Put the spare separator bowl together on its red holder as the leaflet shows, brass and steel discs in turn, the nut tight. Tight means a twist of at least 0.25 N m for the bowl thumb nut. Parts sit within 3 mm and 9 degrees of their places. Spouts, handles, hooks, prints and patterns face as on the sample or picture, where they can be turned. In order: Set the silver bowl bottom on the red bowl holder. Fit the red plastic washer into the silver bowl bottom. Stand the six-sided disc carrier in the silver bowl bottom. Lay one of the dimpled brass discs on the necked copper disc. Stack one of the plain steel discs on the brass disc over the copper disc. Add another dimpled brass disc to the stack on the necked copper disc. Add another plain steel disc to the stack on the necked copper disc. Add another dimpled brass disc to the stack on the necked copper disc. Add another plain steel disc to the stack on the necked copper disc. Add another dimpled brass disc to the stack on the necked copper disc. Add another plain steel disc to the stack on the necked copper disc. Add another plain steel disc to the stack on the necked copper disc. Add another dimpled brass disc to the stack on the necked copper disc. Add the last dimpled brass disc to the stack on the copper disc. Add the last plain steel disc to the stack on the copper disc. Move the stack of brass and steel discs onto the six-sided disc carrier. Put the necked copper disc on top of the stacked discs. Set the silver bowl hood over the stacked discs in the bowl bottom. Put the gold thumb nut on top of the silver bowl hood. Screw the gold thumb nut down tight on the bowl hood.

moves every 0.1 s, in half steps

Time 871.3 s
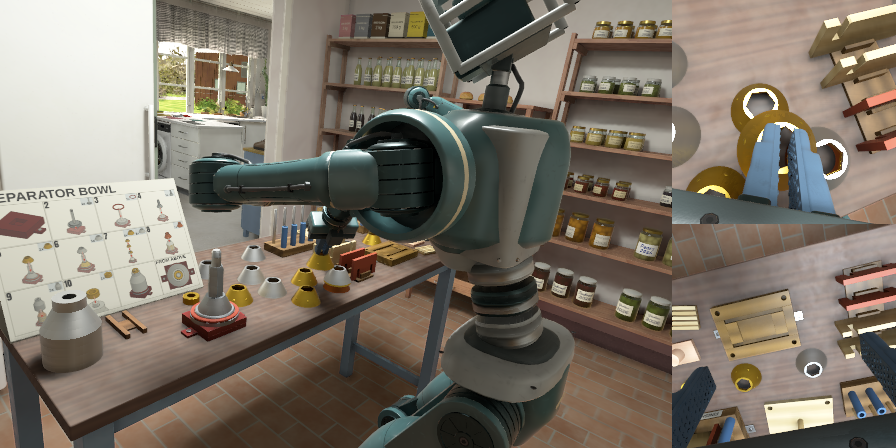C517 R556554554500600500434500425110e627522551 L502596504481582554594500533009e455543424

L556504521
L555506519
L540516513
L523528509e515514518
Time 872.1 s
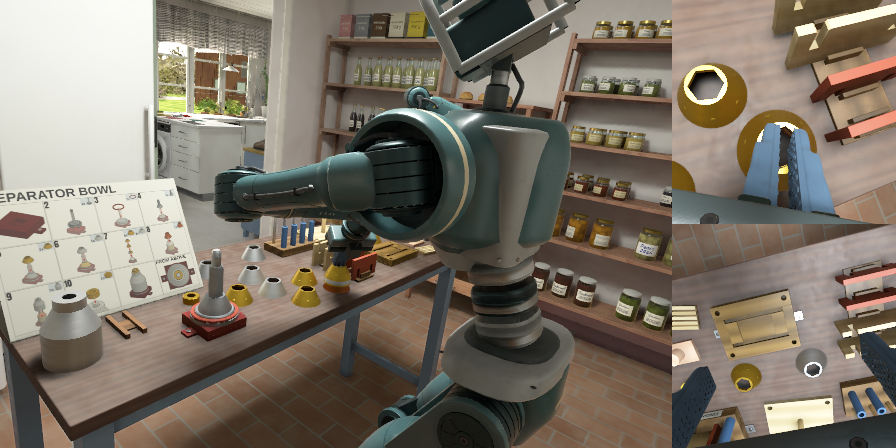C517 R556554554500600500434500425110e627522551 L513605508481582554594500533009e463549434

hold
hold
hold
L500500500501502502495
hold
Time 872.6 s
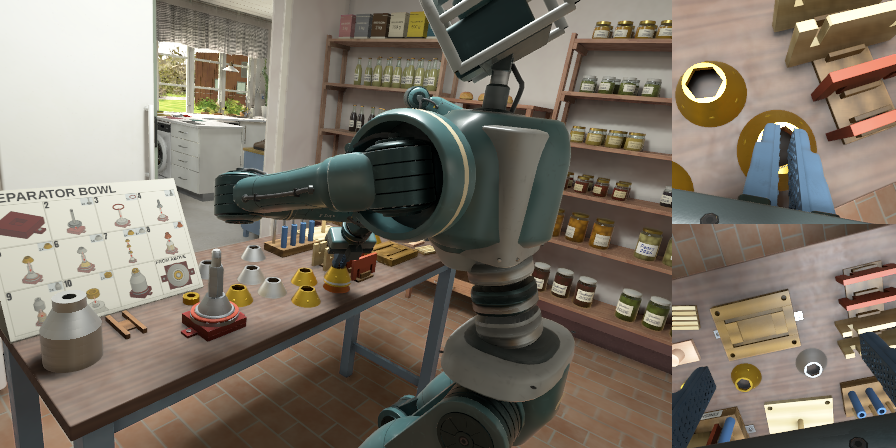C517 R556554554500600500434500425110e627522551 L513606507481582554595500532006e463550434

L500500500500500500500
hold
hold
hold
R501508507498508501460 L500488500
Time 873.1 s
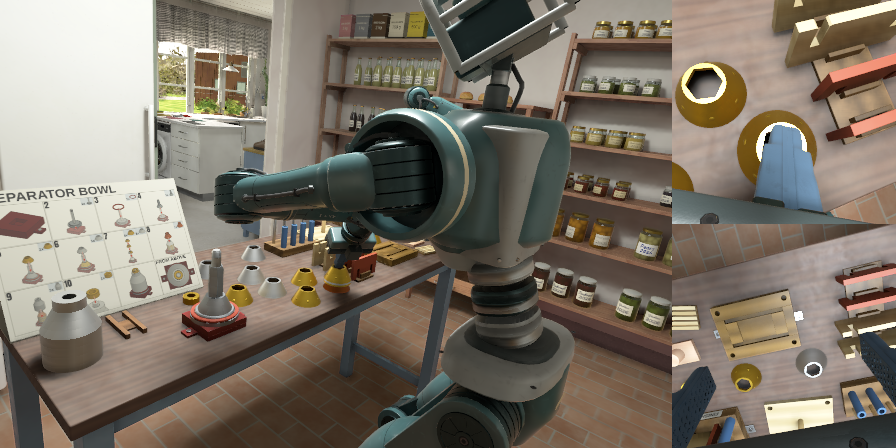C517 R556554554500600500434500425110e627522551 L513606507481582554595500532000e463550434

R500516516494518502460 L494478500
R500532531487536503460 L472474495500504500500
R499544545481550503460 L444480489500510500500
R498552554477560504460 L415490486500516500500
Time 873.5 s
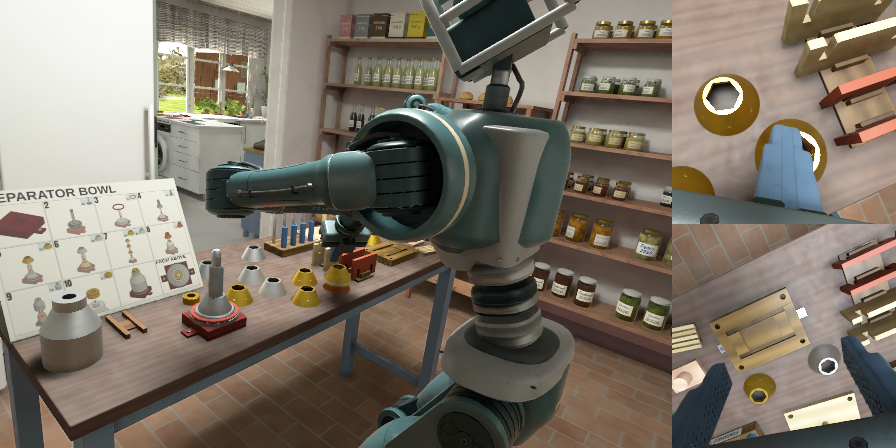C517 R556560560498600492418493443080e629524551 L507601506483582555596501529000e459546429

R498554557478564505460e509510495 L395500484500520500500
R498556559478566505460e507508496 L385506482500520500500
R498556559478566505460e500510500 L384506480500520500500
R496556561475566505460e494514502 L384506480499522498500
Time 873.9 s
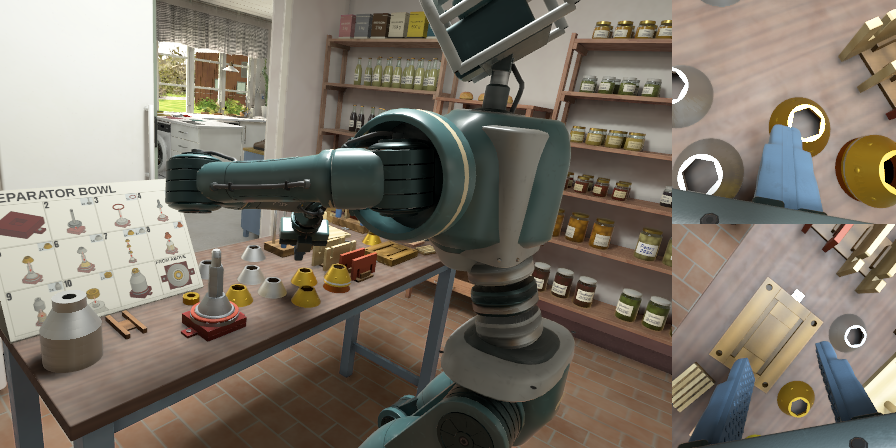C517 R556571572487597478402484489044e629526550 L484602503491582557599500515000e450540410

R496554561477566507460e493514504 L387504480499522498500
R495554559478564505465e491512505 L401504484500518500500
R496556561478564505500 L417504486501514502500
R495554562478564505500 L443502491500510500500
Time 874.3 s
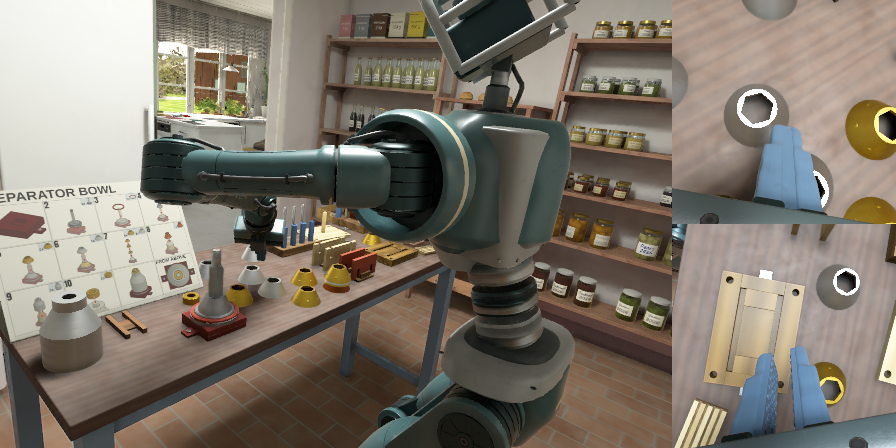C517 R555583585471592472409483538008e627529551 L463602499499582558600500502000e447534398

R496554564478566505500 L465500493500508500500
R494554565478566505500 L485500497
R496554566478564505500 L494502500
R496552564478562505500
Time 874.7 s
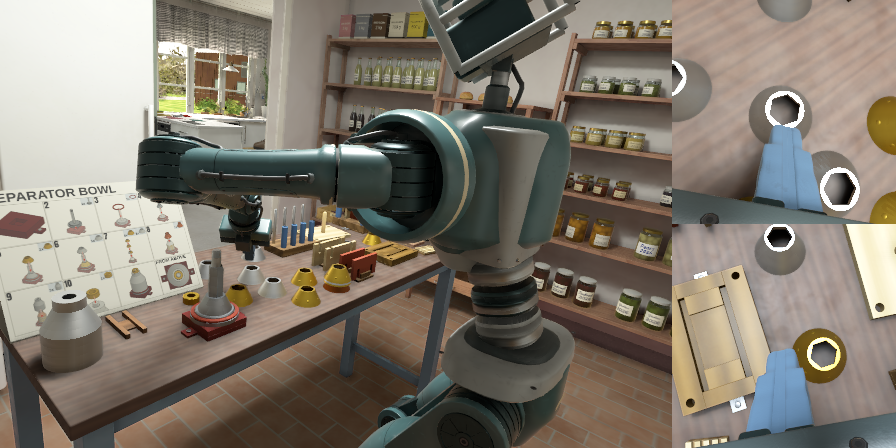C517 R554595598455586475438491578000e622534553 L458602498501582558600500499000e447533396

R496548558480556504500
R496536542484542503500
R499522527491526502500
R500510513498514501500
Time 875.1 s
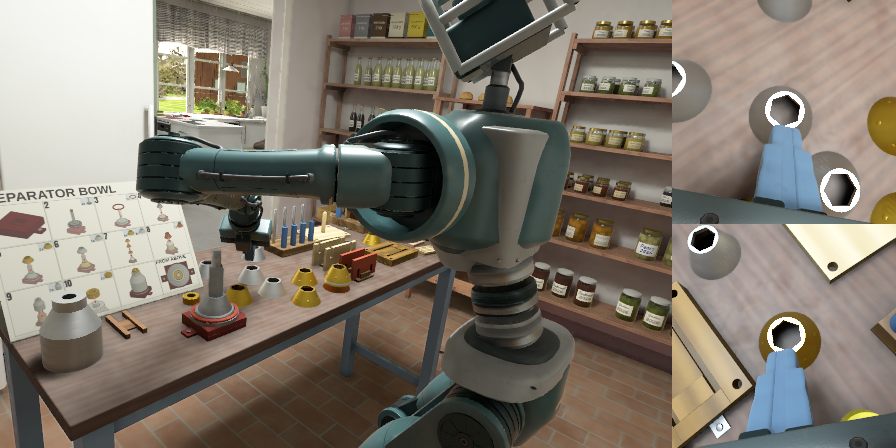C517 R553603608446582480466500594000e616539554 L458602498501582558600500499000e447533396

hold
R500498500500500500500
hold
hold
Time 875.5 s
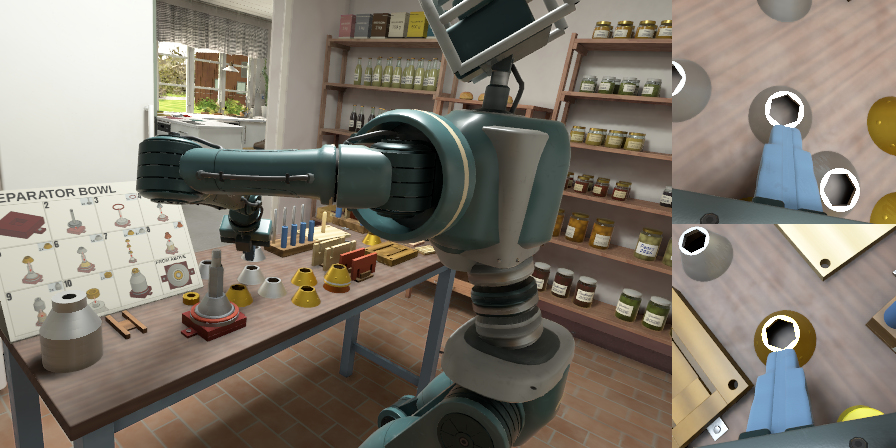C517 R553603608446582482468500595000e616539553 L458602498501582558600500499000e447534396

R492506496 L501506507
R482514491 L501512517
R467526486 L500522531498498501500e504506536
R460532484 L499528543e507510549
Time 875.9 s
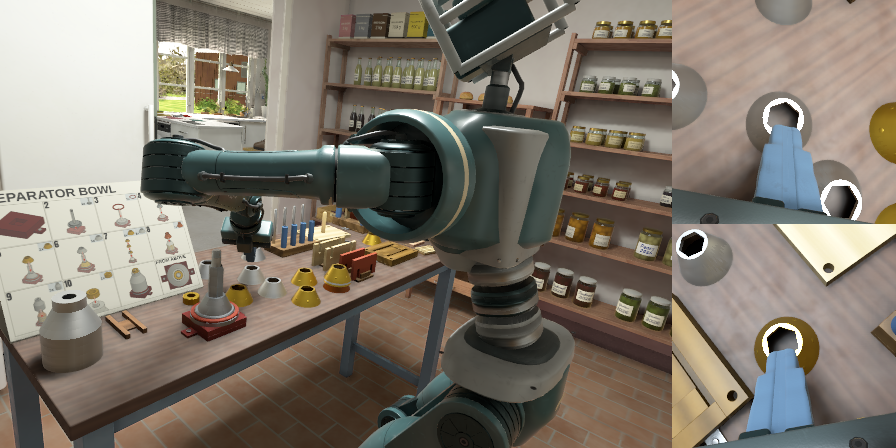C517 R550606607446582482468500595000e615540554 L458605502500582557600500499000e448535400

R464534486 L501530538
R475532489 L499528524
R488524495 L501522510500498500500
R496518498 L500516503
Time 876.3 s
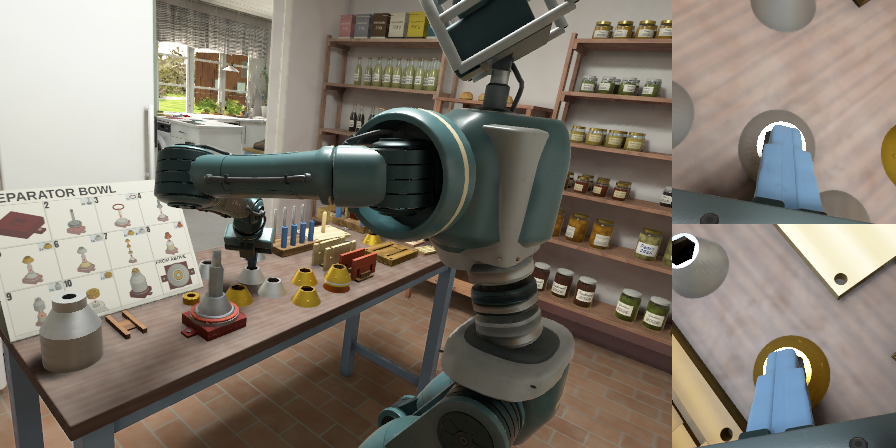C517 R544612604446582481468500595000e611543554 L458611507500582557600500500000e449538407

R500510500 L500510500
R500504500500500500511 L500504500500500500511
hold
hold
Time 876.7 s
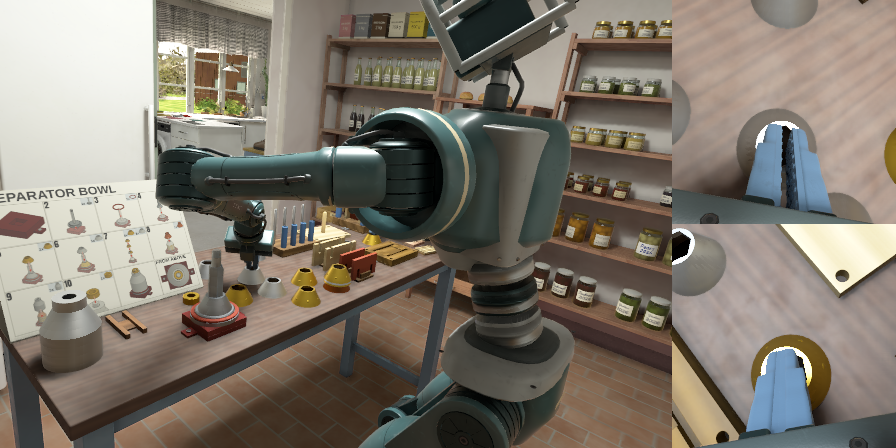C517 R544614604446582481468500595000e610544554 L458612508500582557600500500009e449539407

hold
hold
hold
hold
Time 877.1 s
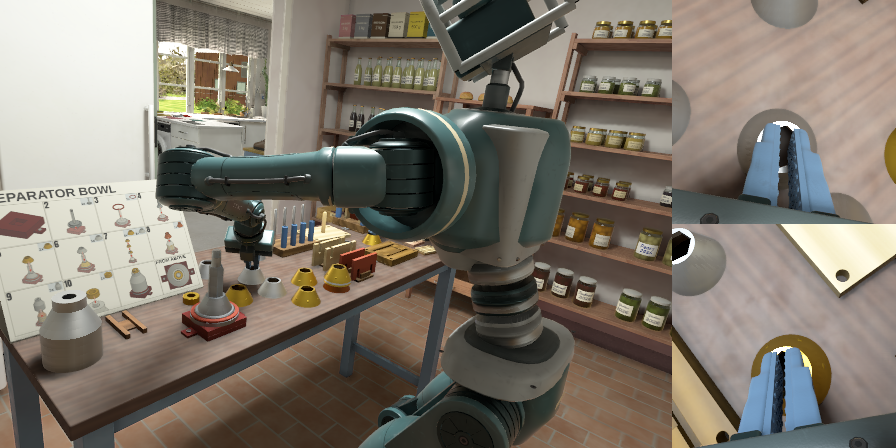C517 R544614604446582481468500595008e610544554 L458612508500582557600500500009e449539407

hold
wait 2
R500492500 L500488500
R500484500 L502474499
R500472500 L514456498500496500500
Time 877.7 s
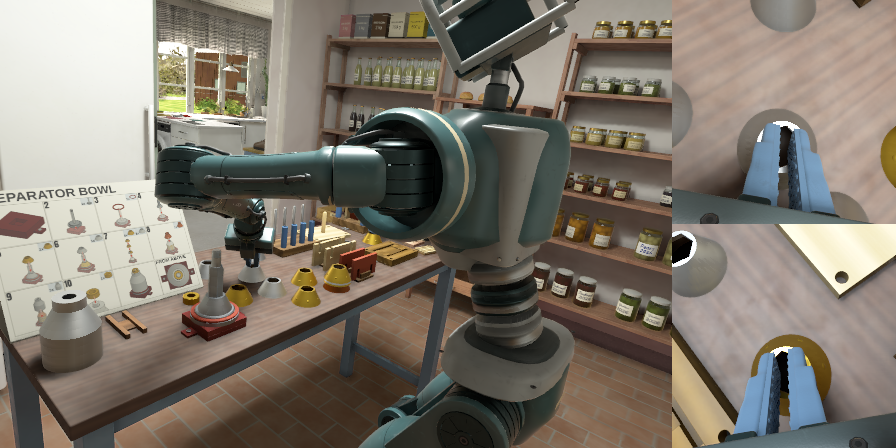C517 R544612604446582481468500595009e611543554 L458610508500582557600500500009e449537407

R500466500 L535446494500490500500
R500470500 L566444492500482500500
R500480500 L593452487500476500500e500486513
R500490500 L608462485501474502500e506496532
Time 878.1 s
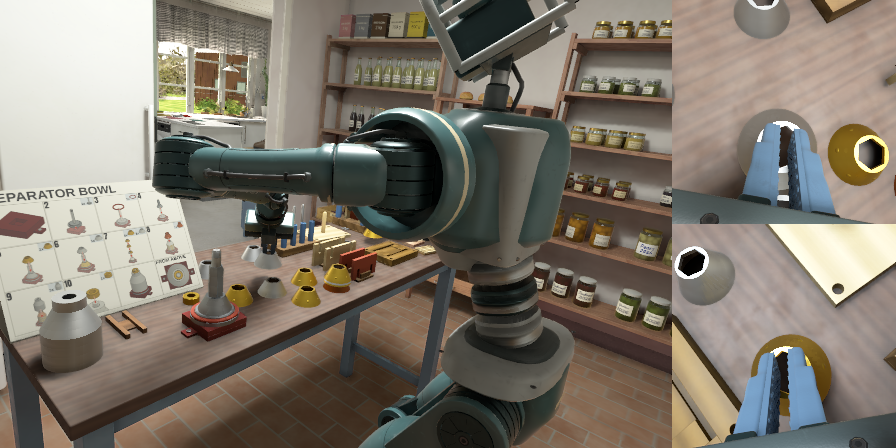C517 R544606605446582482468500595009e613540554 L471599506493582557599500512009e449534407

L609472484500472500500e511506548
L599484484502474499500e517516554
L583492487502478499500e519518554
L558498491500486500500e516514541
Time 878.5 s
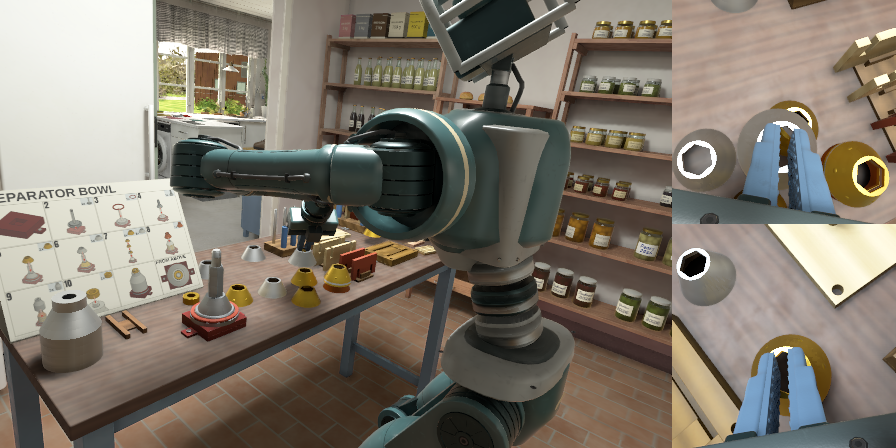C517 R544606605446582481468500595009e613540554 L492595502483582555596501529009e452536418

L537500495499492498500e512506529
L519500497e506504513
L504500499500498500500e501500504
hold
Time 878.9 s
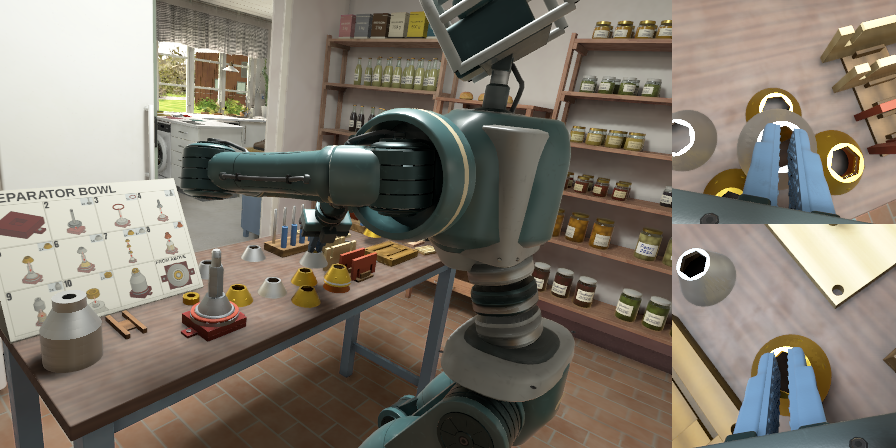C517 R544606605446582481468500595009e613540554 L497595502481582554594500533009e453537422

hold
hold
L510500502
L522500508
L540502513
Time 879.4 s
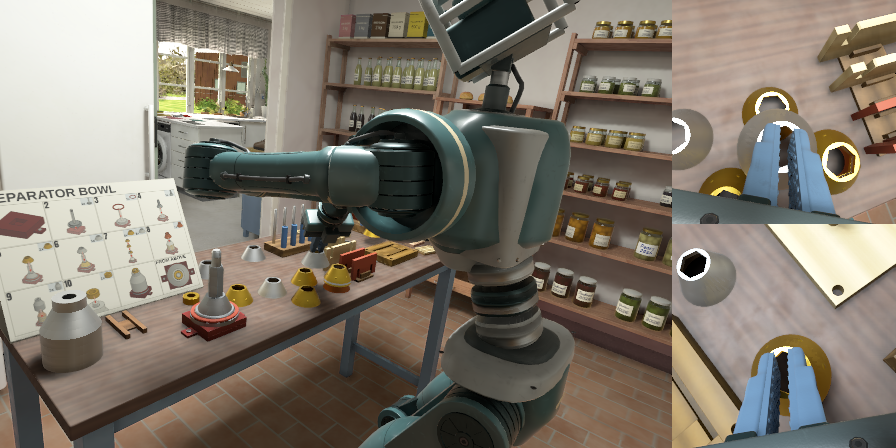C517 R544606604446582481468500595009e613540554 L499595502481582554594500533009e454538424

L551502517499500498500
L558504519
L555508519
L540520513
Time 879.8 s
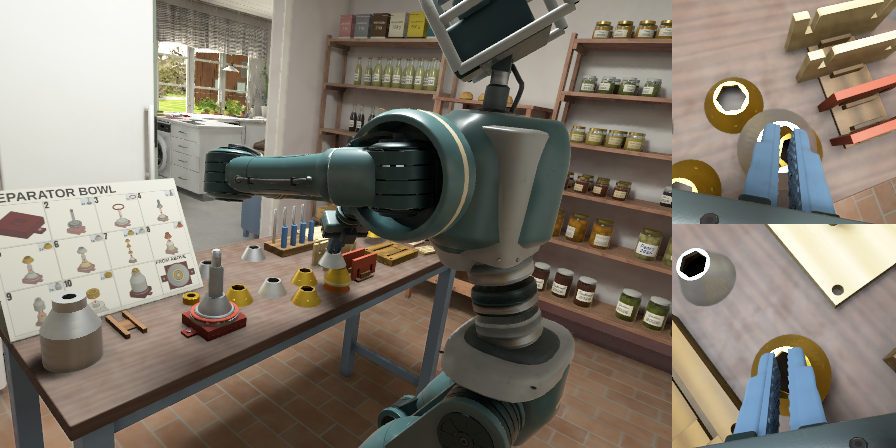C517 R544606605446582481468500595009e613540554 L510596506481583553594500533009e460541434

L524530506
L510532502
L503530500
L500524500
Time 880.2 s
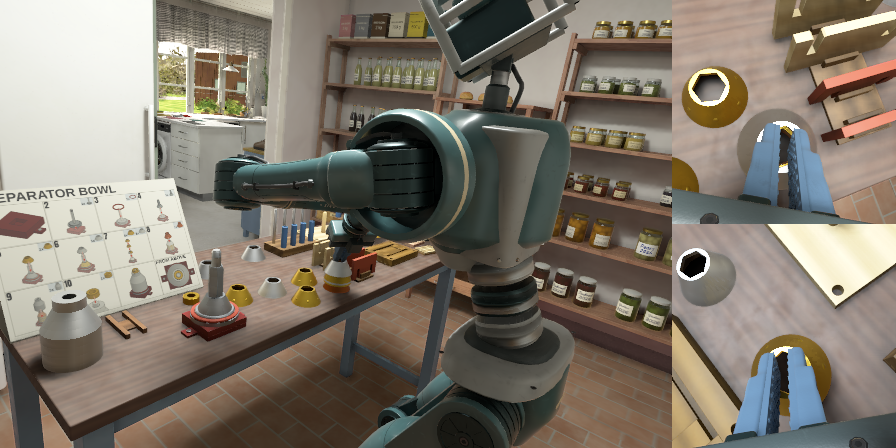C517 R544606605446582481468500595009e613540554 L513602507481582553594500533009e463545436

L500516500e500502500
L500508500
hold
hold
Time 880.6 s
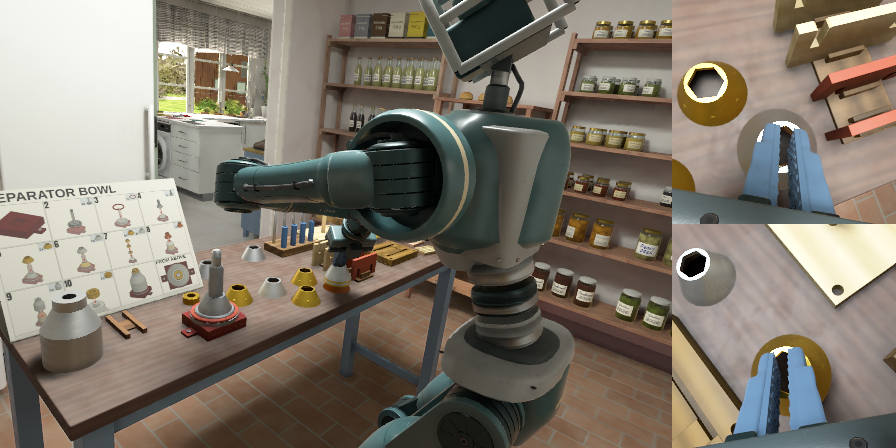C517 R544606605446582481468500595009e613540554 L513605507481582553594500533009e463546436

hold
L500498500499500498495
hold
hold
hold
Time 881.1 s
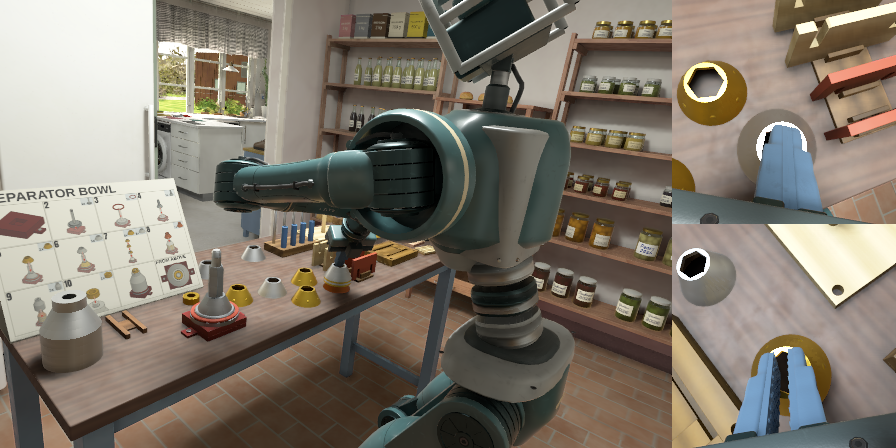C517 R544606605446582481468500595009e613540554 L513605507482583553594500533000e463545436

hold
hold
R498494488500498500500 L500492500
R497488474500496500500 L497482497
R493478451500494500500 L480474485501494502500
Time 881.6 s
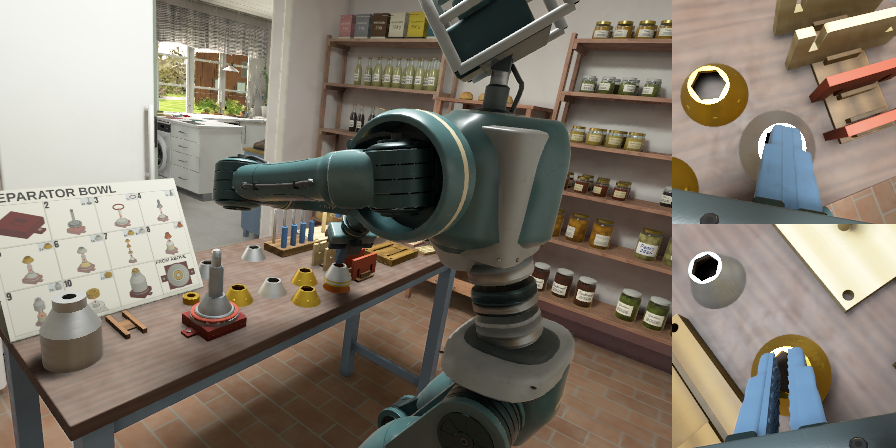C517 R544605601446582480466500594009e615540554 L512602507481583553594500534000e462544436

R489468431500490500500 L458478472501488502500
R484458409500486500500 L434490456500480500500
R481452393500484500500 L414504444500472500500e462492433
R479450385500484500500 L406510438500470500500
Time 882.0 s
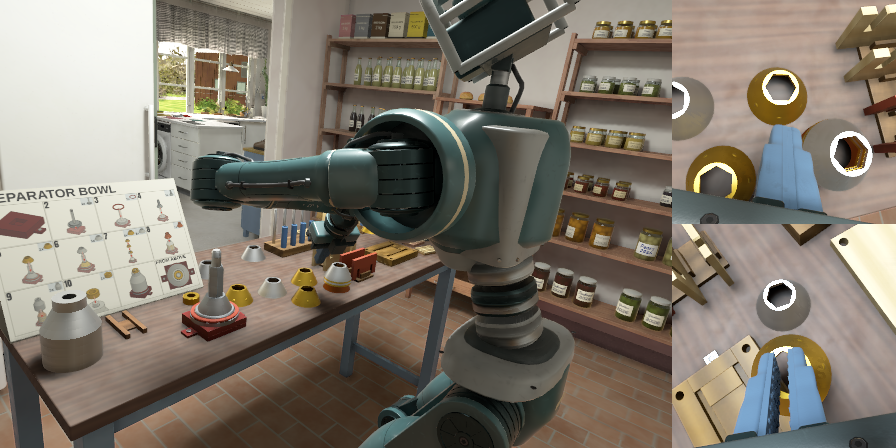C517 R540596581448582476457500590009e626535551 L497601497473582550587500549000e456543426

R479452385500484500500 L409510438501472502500
R480454386500484500500 L420510445500474500500
R480456383500482500500 L433508454500478500500
R481468380497482500500e507486496 L456504469500486500500e490492464
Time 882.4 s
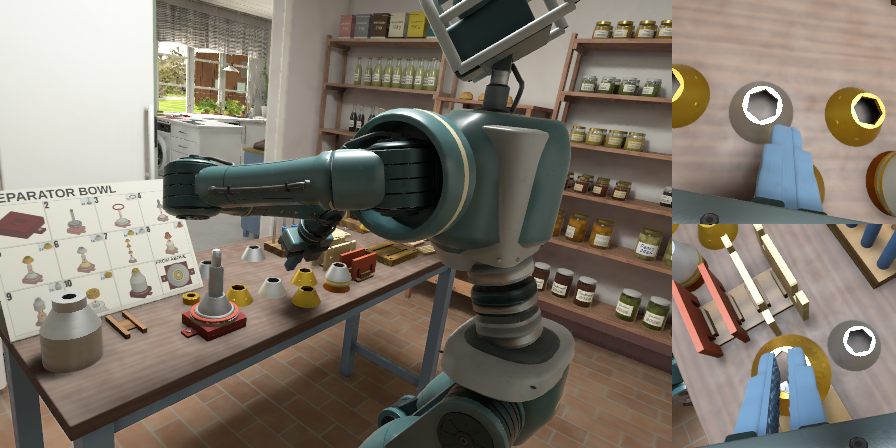C517 R536586557451582470447499585009e633532549 L482603486465582545578499563000e450543410

R478480377497482500500 L473504481500490500500
R477496376500482500500 L486502493
R477510376500482500500
R479520379498482501500
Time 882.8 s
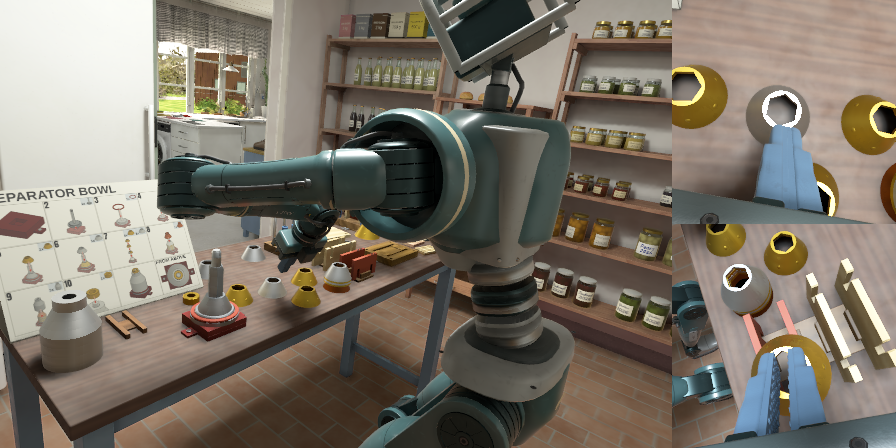C517 R531586531456582464437500577009e631531550 L479603485463582544576499565000e450542407

R481526380497484500500 L500500500
R479528379499484498500
R479526382500484500500e437512519
R482524395500486500500e435514516
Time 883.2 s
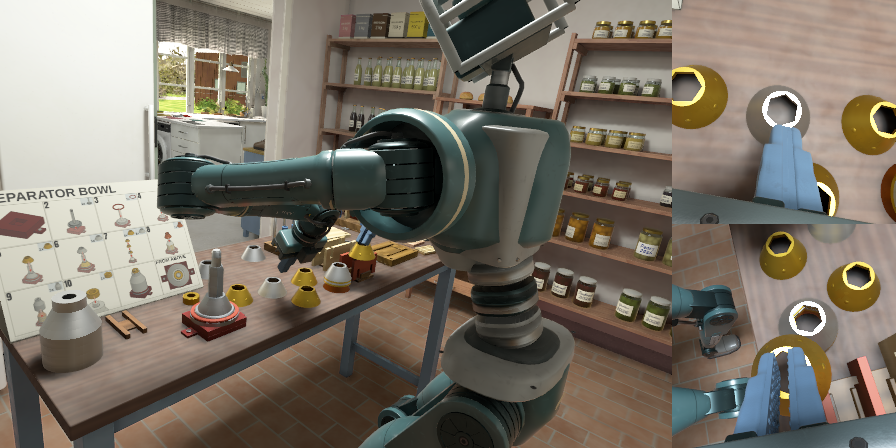C517 R527592506460582459428500569009e620534553 L479603485463582544576499565000e450542407

R485518414500488500500
R490512438498492501500
R495508463498494501500
R497504481
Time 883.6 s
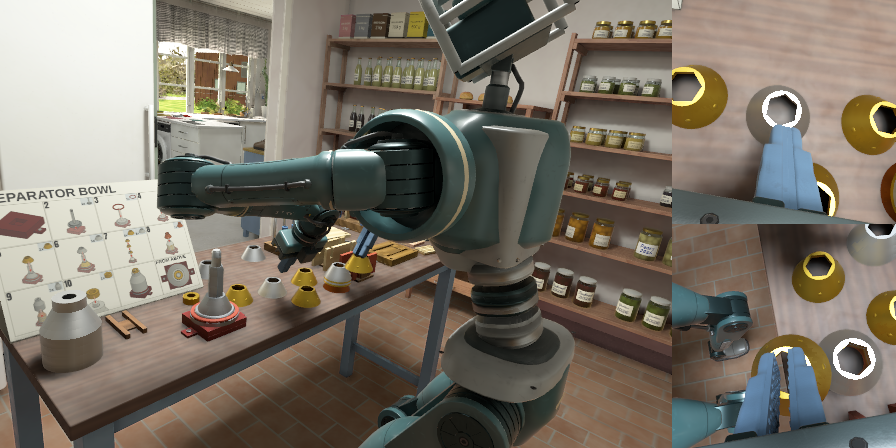C517 R525595494463582456424500565009e610537555 L479603485463582544576499565000e450542407

hold
hold
hold
R491500511
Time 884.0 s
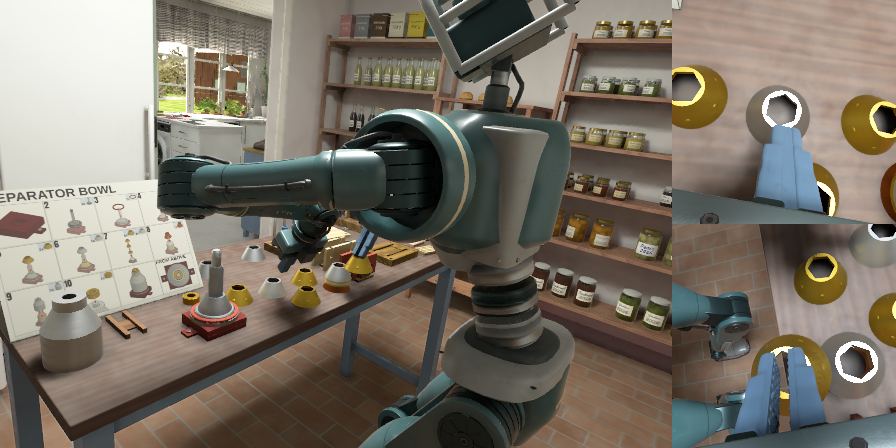C517 R524595494463582456424500565009e610538555 L479603485463582544576499565000e450542407

R478502521
R462502532500498500500 L494504505
R453504540501498502500 L488512513
R457512539501498502500 L478522524500500503500
